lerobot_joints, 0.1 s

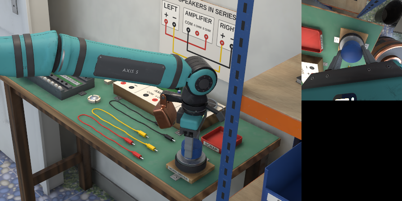R joints 28 11 96 0 73 -142, 673 -329 76, 0 0 -100, -92 -40 0, 57. Camera -231 -1012 875, 63 59 -50, 69 -72 2
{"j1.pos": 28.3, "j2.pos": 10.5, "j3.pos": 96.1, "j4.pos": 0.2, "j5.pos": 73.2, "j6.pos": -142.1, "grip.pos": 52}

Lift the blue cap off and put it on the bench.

{"j1.pos": 28.3, "j2.pos": 10.5, "j3.pos": 95.7, "j4.pos": 0.2, "j5.pos": 73.7, "j6.pos": -142.0, "grip.pos": 43}
